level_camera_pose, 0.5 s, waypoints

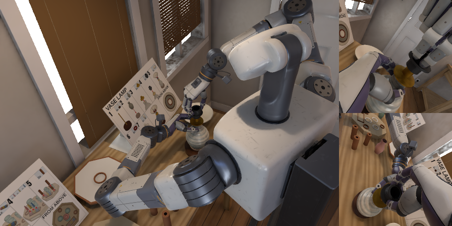R 37 818 907, 0 100 0, -90 0 -44, 31, tips 15 24 124, 24 69 125, 7 69 124, -10 41 57, -22 41 52. L 33 909 907, 95 31 -3, -3 0 -100, 36, tips 15 -20 124, 24 -69 125, 6 -72 125, -10 -43 56, -22 -42 51. Base. Camera 1066, -6 67 74, 100 9 0
R509704477500600500410500456031t500500500i500500500m500500500r500500500l500500500 L508727477595531497497500400036t500500500i500500500m500500500r500500500l500500500 B500500500

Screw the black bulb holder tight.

R509705476500600501400500492016t504523494i498489497m500491497r499501499 L508727477595531497497500400021t504474493i499511497m498513496l501501500
